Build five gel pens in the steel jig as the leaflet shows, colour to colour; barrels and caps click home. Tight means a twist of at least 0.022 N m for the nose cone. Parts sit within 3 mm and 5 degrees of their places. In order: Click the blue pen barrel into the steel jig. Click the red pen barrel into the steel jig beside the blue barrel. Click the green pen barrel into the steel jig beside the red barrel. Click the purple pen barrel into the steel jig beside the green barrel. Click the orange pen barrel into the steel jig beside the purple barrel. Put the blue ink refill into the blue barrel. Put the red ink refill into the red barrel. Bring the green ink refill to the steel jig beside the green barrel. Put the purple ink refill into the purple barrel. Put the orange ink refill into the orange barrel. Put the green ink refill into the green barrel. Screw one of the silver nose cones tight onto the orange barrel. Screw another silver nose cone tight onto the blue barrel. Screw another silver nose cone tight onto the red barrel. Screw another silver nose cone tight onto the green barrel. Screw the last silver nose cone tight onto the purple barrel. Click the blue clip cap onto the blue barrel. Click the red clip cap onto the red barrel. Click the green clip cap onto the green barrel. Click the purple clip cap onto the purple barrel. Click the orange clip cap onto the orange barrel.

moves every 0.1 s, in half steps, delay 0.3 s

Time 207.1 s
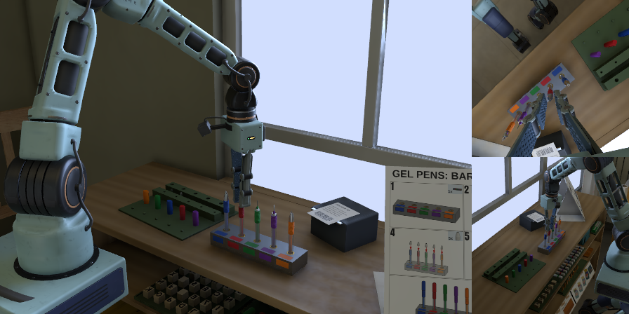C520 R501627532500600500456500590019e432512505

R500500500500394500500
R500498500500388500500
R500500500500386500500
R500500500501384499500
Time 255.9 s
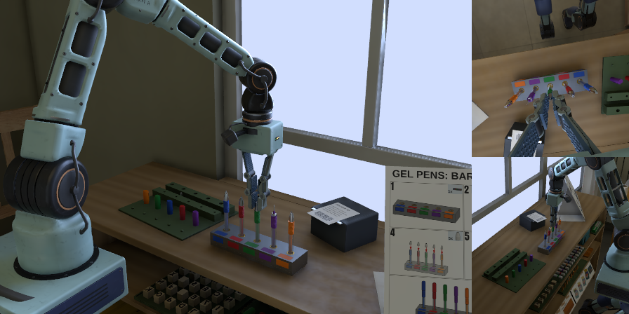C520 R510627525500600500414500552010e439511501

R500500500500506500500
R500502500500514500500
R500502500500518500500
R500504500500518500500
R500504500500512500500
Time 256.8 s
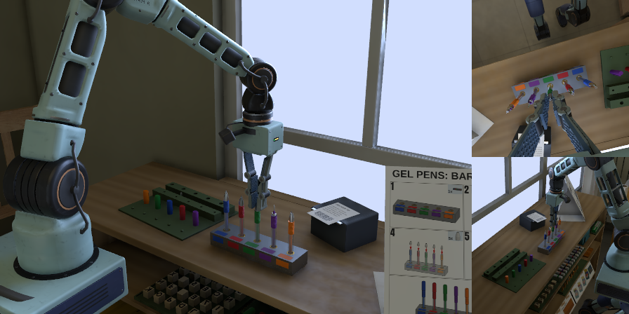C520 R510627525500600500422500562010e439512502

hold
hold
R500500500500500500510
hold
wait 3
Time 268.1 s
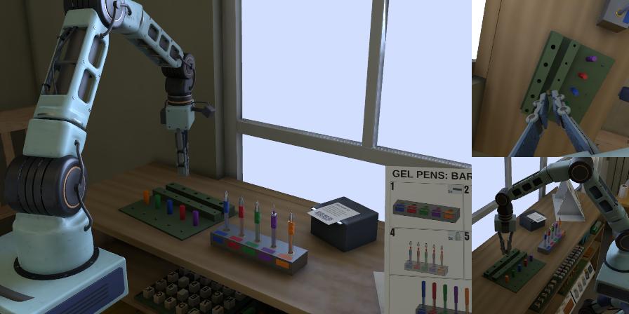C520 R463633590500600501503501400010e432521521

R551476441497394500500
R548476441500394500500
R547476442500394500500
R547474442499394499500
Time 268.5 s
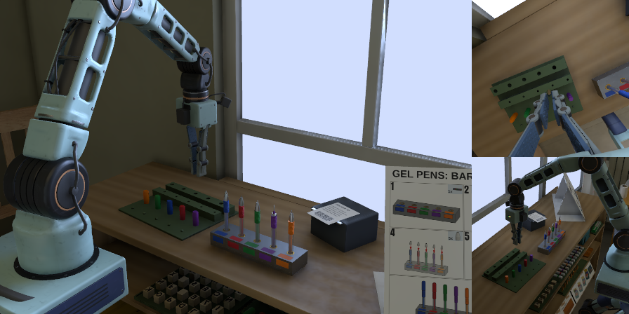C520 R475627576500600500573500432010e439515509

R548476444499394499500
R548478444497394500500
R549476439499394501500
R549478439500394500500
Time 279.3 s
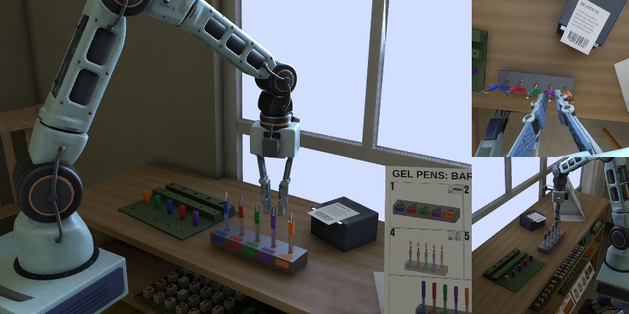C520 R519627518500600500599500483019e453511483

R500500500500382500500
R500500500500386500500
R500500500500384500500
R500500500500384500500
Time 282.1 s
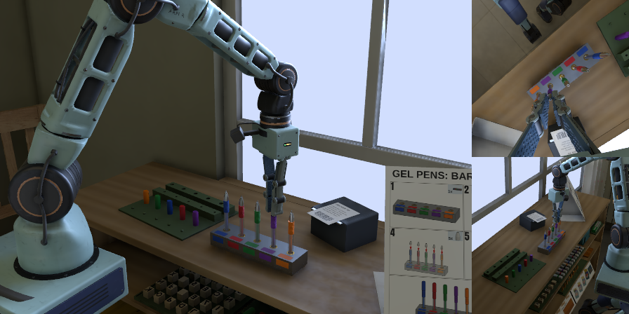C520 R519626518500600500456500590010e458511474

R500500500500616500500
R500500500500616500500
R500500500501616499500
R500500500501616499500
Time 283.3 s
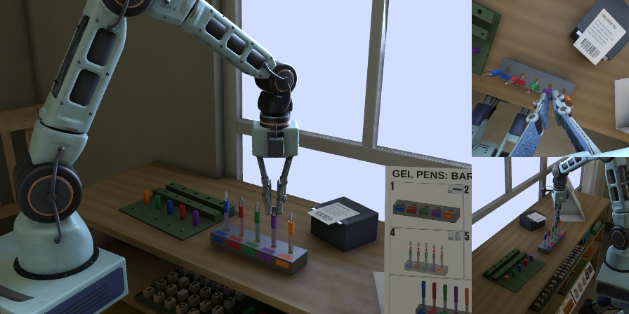C520 R519627518500600500600500494010e453511483

R500500500501598499500
R500500500500612500500
R500500500500616500500
R501500501500616500500
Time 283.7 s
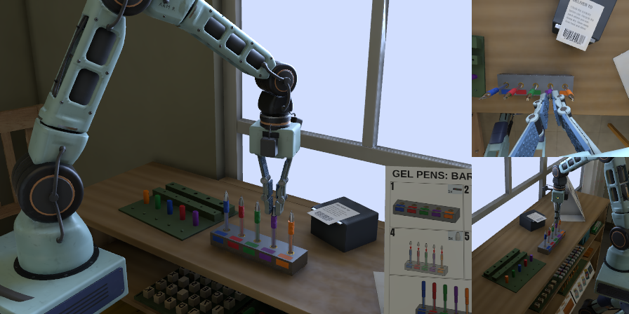C520 R519627518500600500590500456010e452511485

R500500500501616499500
R501500499501616499500
R501500499500616500500
R500500500500616500500
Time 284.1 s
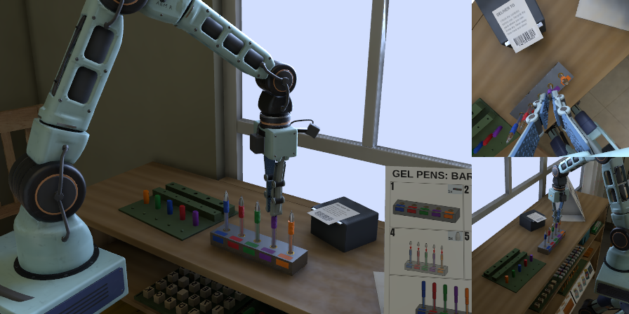C520 R519627518500600500526500404010e450511488

R500500500500612500500
R500500500500584500500
R500500500500556500500
R500500500500542500500
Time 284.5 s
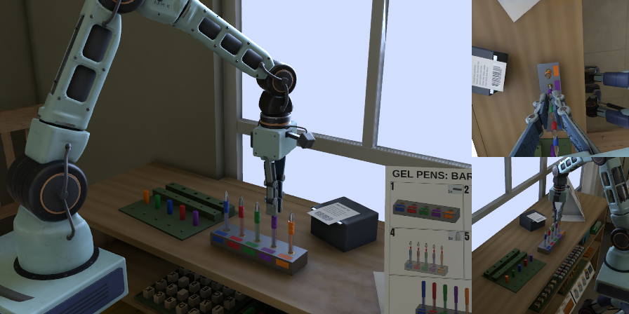C520 R519627518500600500443500418010e449511492

R500500500500538500500
R500500500500538500500
R500500500500542500500
R500500500500570500500
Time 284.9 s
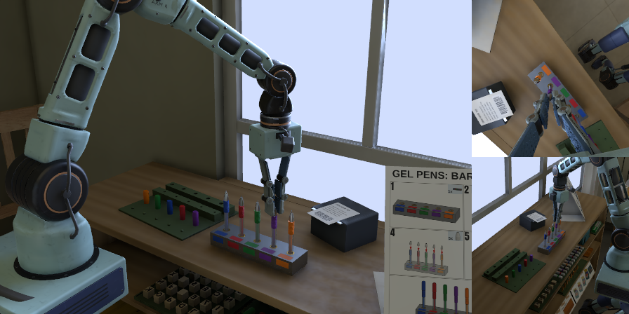C520 R519627518500600500411500455010e448512495

R500500500500600500500
R500500500500612500500e491504516
R500500500500614500500
R500500500500616500500
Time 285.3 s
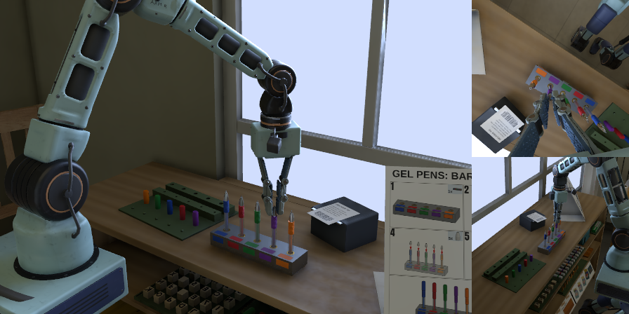C520 R519627518500600500400500492010e447512497

R500500500500612500500
R500500500500592500500
R500500500500566500500e487510531
R500500500500536500500
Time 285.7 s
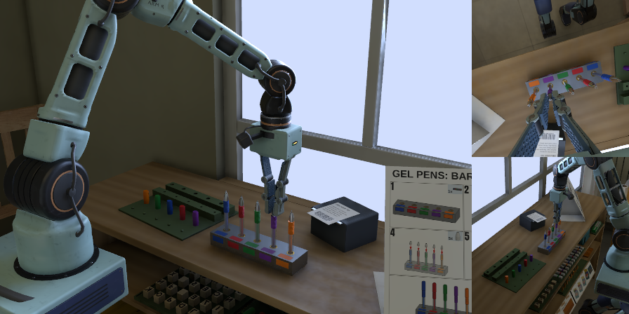C520 R519627518500600500429499571010e445513501

hold
hold
R500500500500500500510
R500500500500500500509
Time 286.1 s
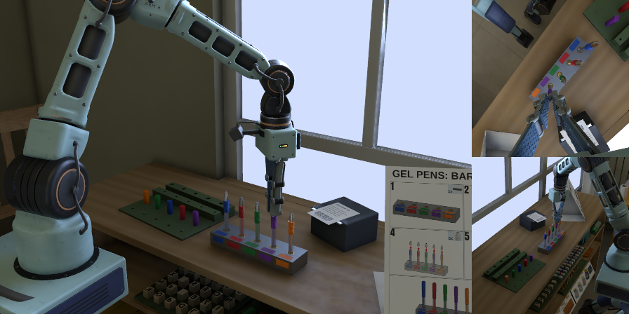C520 R519627518500600501473499596010e443515507

hold
hold
R500500500500496500500
R500500500500476500500
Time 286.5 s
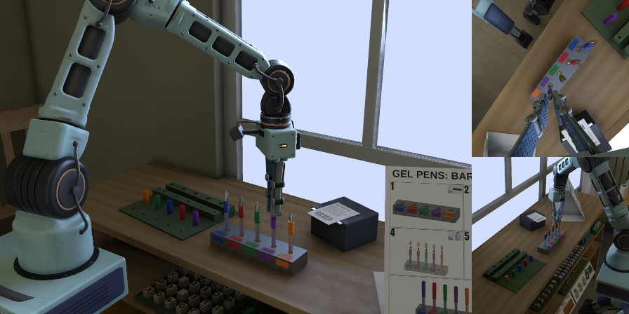C520 R519627518500600500474500597018e443515507

R500500500499450499500
R500500500499420499500
R500500500500396500500
R500500500500390500500
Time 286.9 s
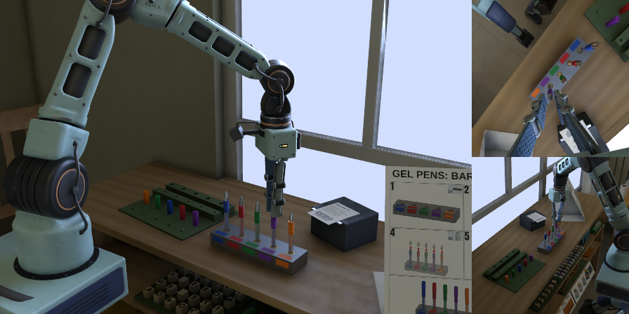C520 R519627518500600500467500594019e443515506

R500500500500386500500
R500500500500384500500
R501498499500386500500
R499500499500386500500
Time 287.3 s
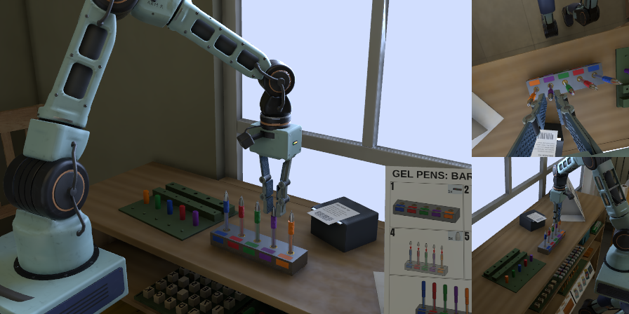C520 R519627518500600500414500551019e445513501

R500500500500386500500
R500500500500386500500
R500500500500386500500
R500500500500386500500
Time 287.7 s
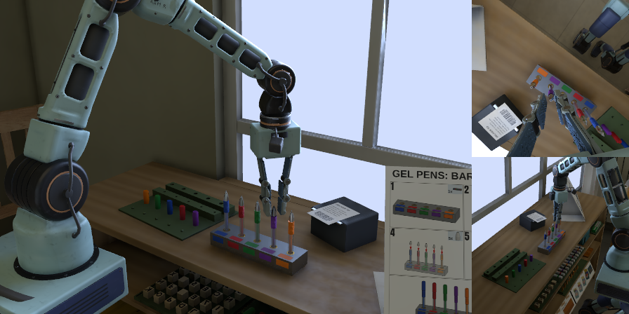C520 R519627518500600500406500467019e447512496

R500500500500386500500
R500500500500384500500
R500500500500384500500
R500500500500386500500
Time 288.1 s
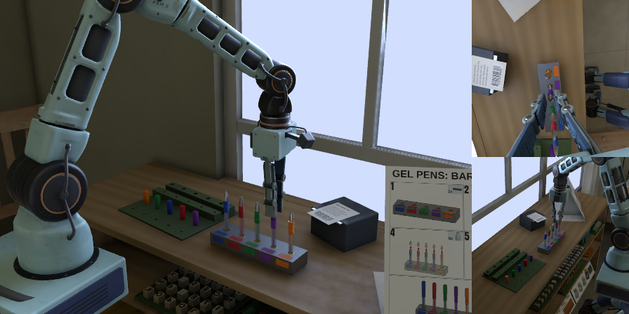C520 R519627518500600500463500407019e449511491

R500500500499384499500
R500500500499386499500
R500500500500386500500
R500500500500386500500
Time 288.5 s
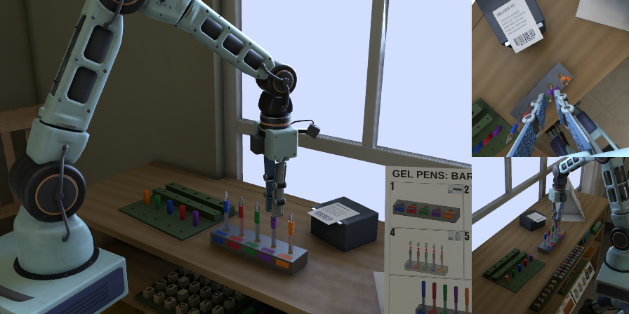C520 R519627518500600501547501412019e451511487

R500500500500384500500
R500500500500384500500
R500500500500386500500
R500500500499386499500
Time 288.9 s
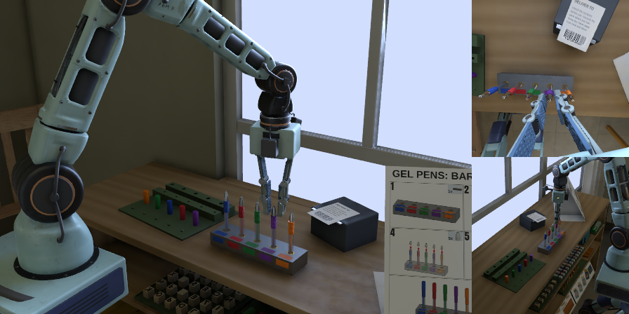C520 R519627518500600501597500477019e452510484

R500500500499386499500
R500500500500384500500
R500500500500386500500
R500500500500386500500
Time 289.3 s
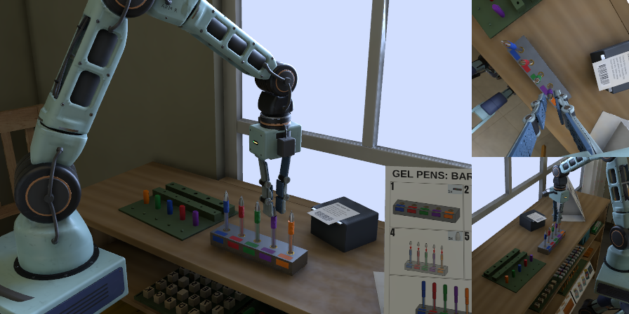C520 R519627518500600500581500559019e454511481

R500500500500390500500
R500500500500410500500
R500500500500434500500
R500500500500464500500
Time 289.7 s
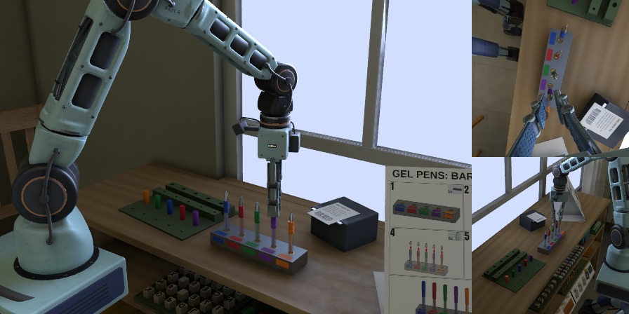C520 R519627518500600500508500600019e456511477

hold
hold
hold
hold
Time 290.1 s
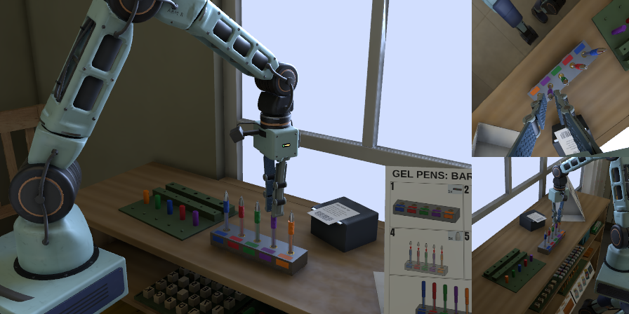C520 R519627518500600500458500591019e457511475

R499500499500500500481
hold
hold
hold
hold
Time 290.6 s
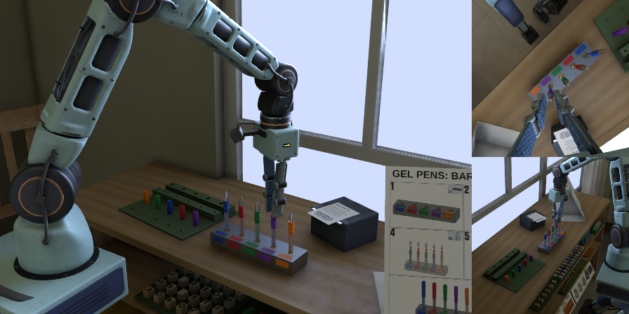C520 R519627518500600500457500590016e457511475

hold
R500500500500506500500
R500500500500530500500
R500500500500558500500
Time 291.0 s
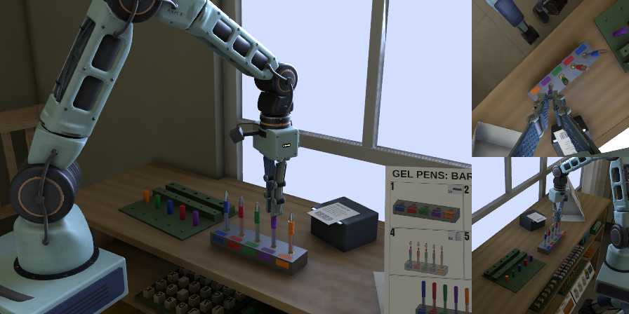C520 R519627518500600500457500590010e457511475

R500500500500586500500
R500500500500606500500
R500500500500614500500
R500500500500610500500
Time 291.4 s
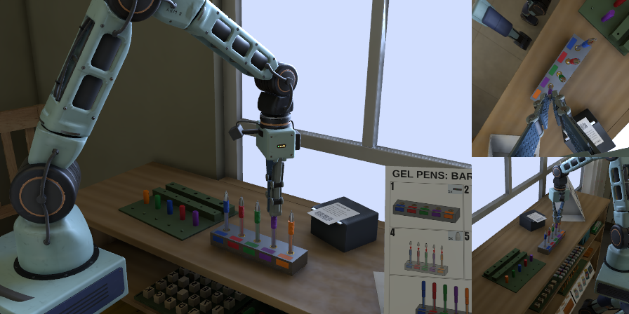C520 R519627518500600500486500599010e457511476

R500500500500584500500
R501500501500554500500
R501500501500540500500
R500500500499538499500
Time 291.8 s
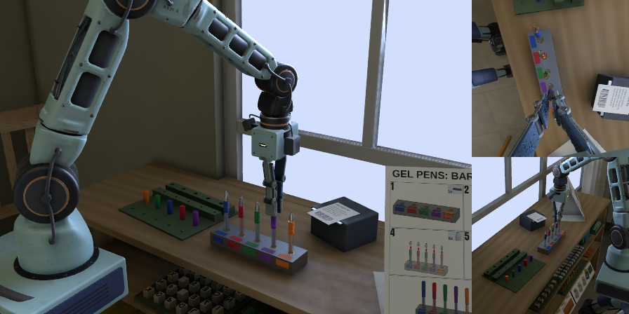C520 R519627518500600501562500578010e455511479

R500500500499538499500
R500500500500544500500
R501500499500570500500
R500500500500600500500
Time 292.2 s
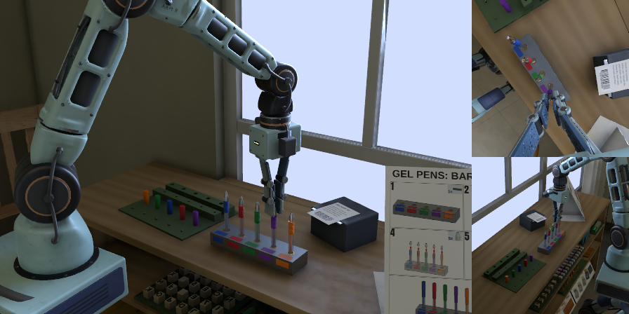C520 R519627518500600500584500554010e454511481

R500500500500614500500
R500500500500614500500
R500500500500618500500
R500500500499616499500
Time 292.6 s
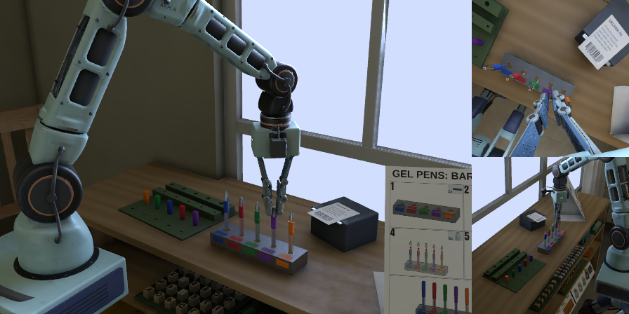C520 R519627518500600500600500498010e453511483

R500500500499616499500
R500500500500616500500
R501500499500616500500
R501500499500618500500
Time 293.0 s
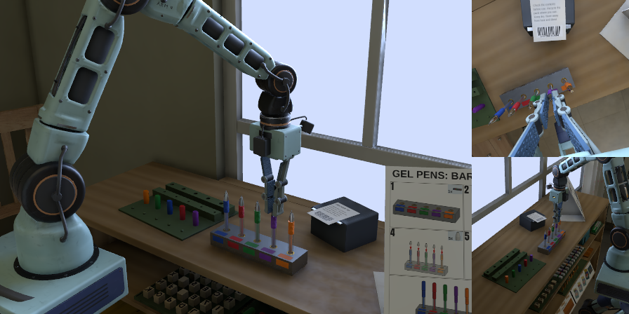C520 R519627518500600500563500422010e451511487

R500500500500616500500
R500500500500616500500
R500500500500618500500
R500500500500616500500
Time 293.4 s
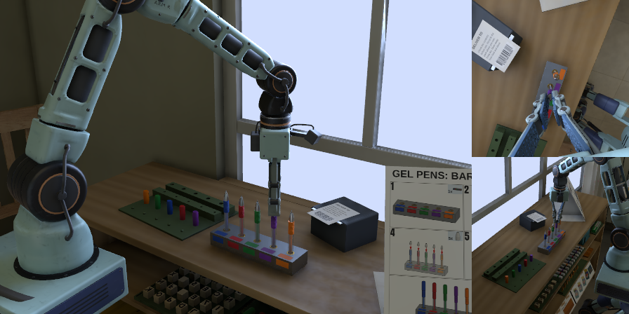C520 R519627518500600501481501402010e450511490

R500500500500618500500
R500500500500610500500
R500500500500578500500
R500500500500546500500
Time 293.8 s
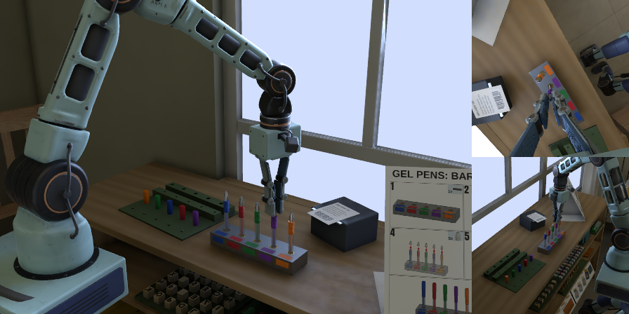C520 R519627518500600501413500451010e448511494

R500500500500530500500
R500500500500526500500
R500500500500526500500
R500500500500528500500
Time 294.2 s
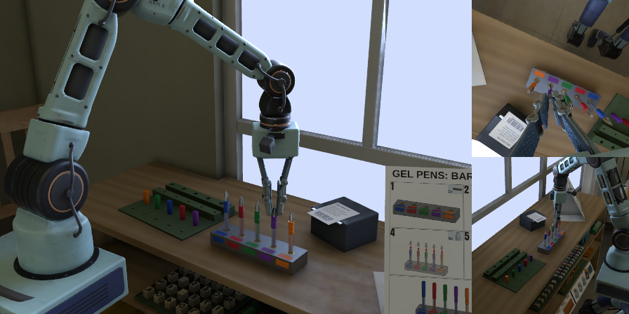C520 R519627518500600501400500502010e446512498

R500500500500534500500
R500500500500540500500
R500500500500538500500
R500500500500534500500
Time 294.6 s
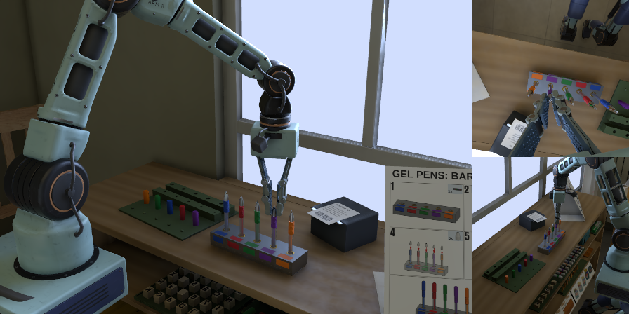C520 R519627518500600500403500523010e446513499

R500500500500530500500
R500500500500528500500
R500500500500528500500
R500500500500528500500
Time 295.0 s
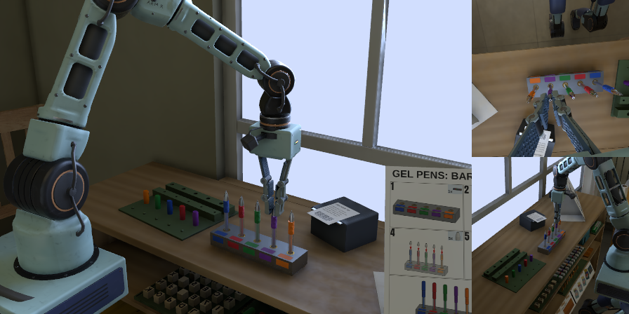C520 R519627518500600500413500549010e445513501

R500500500500520500500
R500500500500514500500
R500500500500510500500
R500500500500510500500
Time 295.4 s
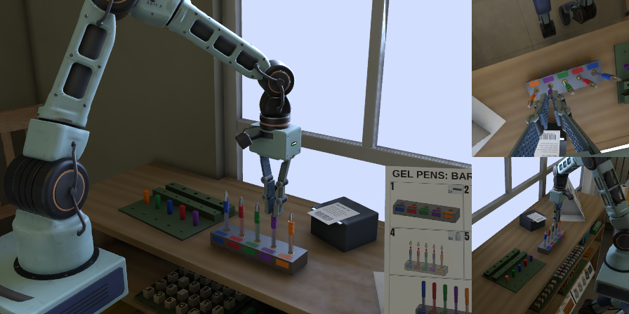C520 R519627518500600500424500565010e444514502

R500500500500500500500
hold
hold
hold
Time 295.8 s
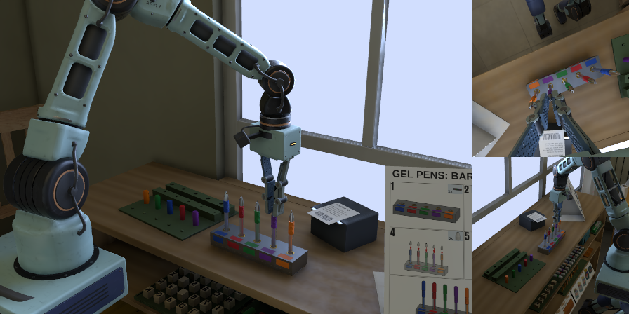C520 R519627518500600500429500570010e444514503

hold
R500500500500506500500
R500500500500514500500
R500500500500518500500
R500500500500518500500
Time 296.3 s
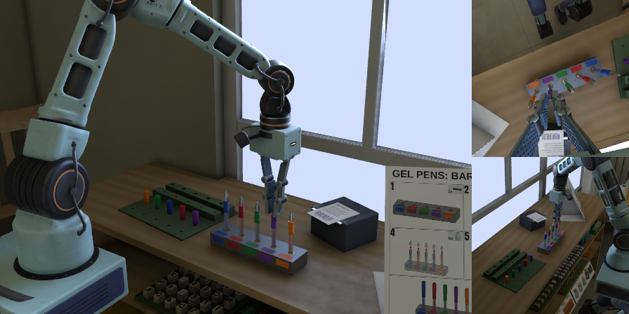C520 R519627518500600500428500570010e444514503

R500500500500512500500
hold
hold
R500500500500500500510
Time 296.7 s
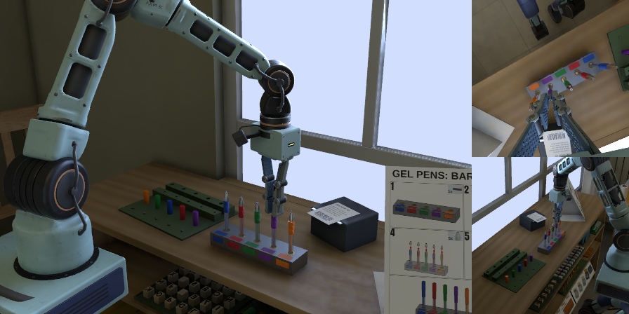C520 R519627518500600500437500578010e444514504

hold
hold
hold
R500498500
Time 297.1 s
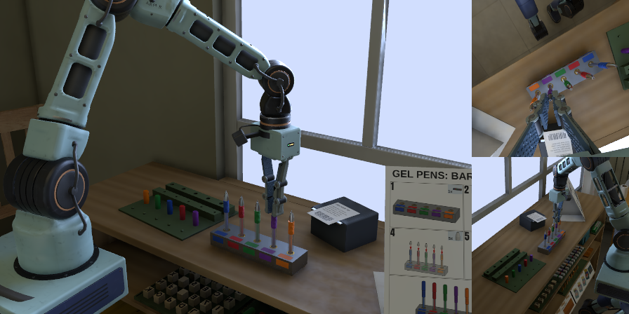C520 R519627518500600500438500578014e444514504

R500488500
R500476500
R497456503
R490442507500498500500
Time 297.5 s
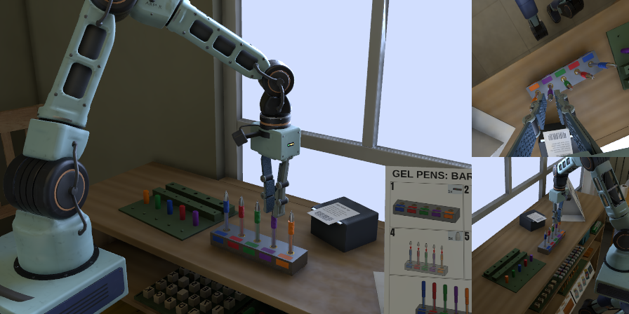C520 R519627518500600500438500578020e444514504

R478452520500488500500
R463472534500474500500
R445490550500448500500
R429496560500424500504
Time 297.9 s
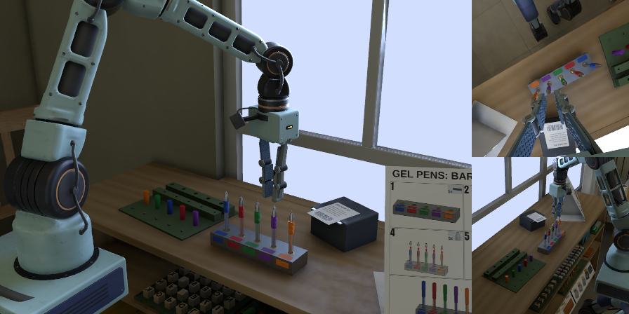C520 R518617519500600500436500577020e440512501

R427500566499408501500
R428500564499398501500
R434502558500396500500
R436502555501396501500
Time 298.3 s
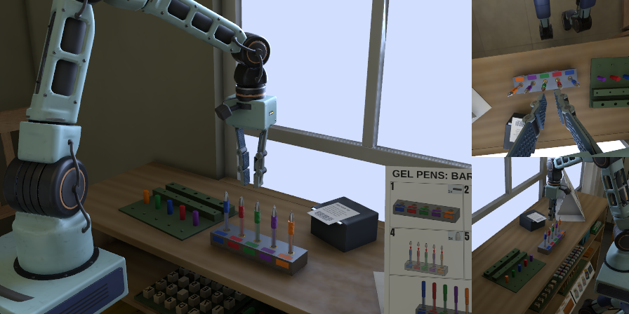C520 R505614530501600500409500542023e434508496

R442506552501398501500
R443512551500396500500
R442520550500394500500
R443526548499396501500
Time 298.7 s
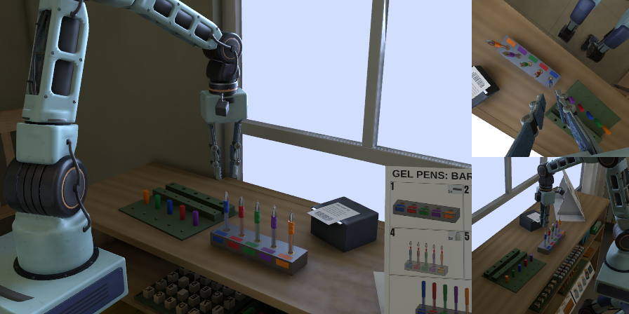C520 R491615543500600500406500466024e430506493

R446534548499396501500
R448538550501396501500
R445542550501396501500
R442542550500396500500
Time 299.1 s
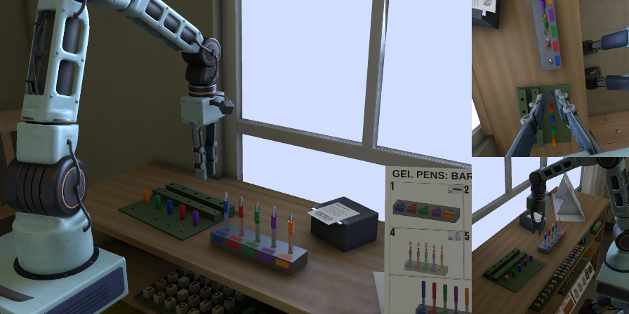C520 R479619554500600499457500410024e429507494

R438546554500400500500
R435548557501406501500
R441552554501426501500
R450550544501450501500
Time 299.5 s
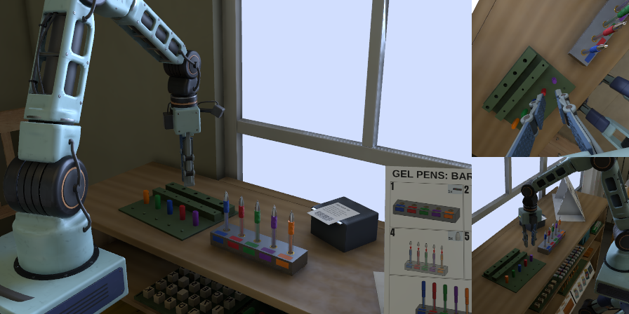C520 R466628564500600499533499406024e429509500

R467540529500474500500
R483526515
R496512504
R500504500
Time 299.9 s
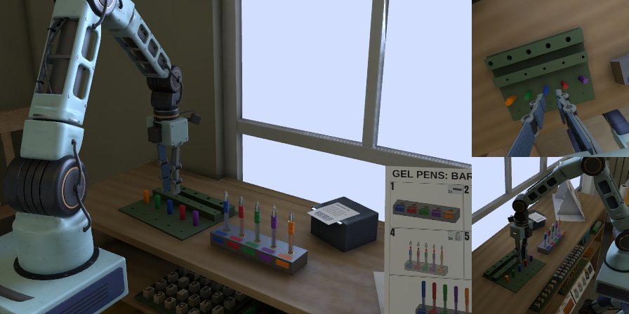C520 R454639575500600499574500433024e430514510

hold
hold
R501510501
R503522503
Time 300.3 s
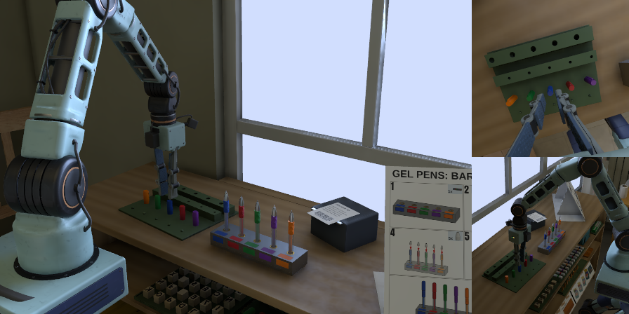C520 R453642576500600499575500434024e430516513

R503538503
R501548501
R500542500
R500526500
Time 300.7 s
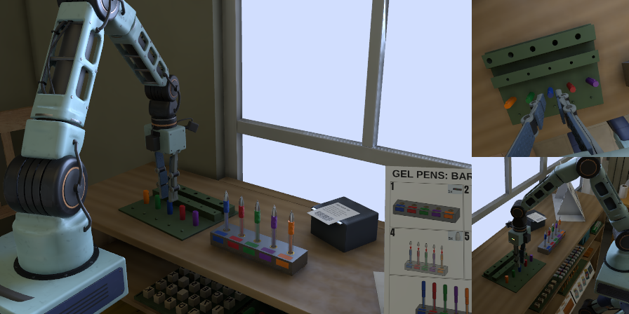C520 R453645577500600500575500433024e431517514

R500510500
hold
R500500500
R500500500500500500476
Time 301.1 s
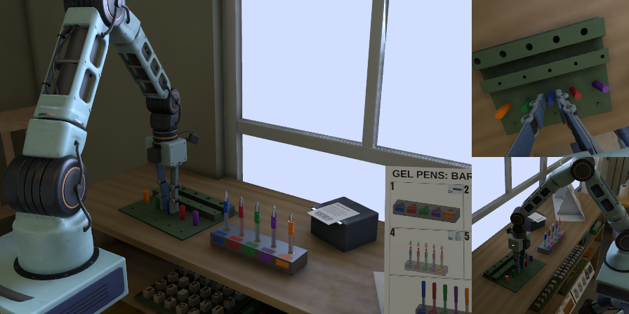C520 R453653577500600499575500433024e432520519

hold
hold
hold
hold
hold
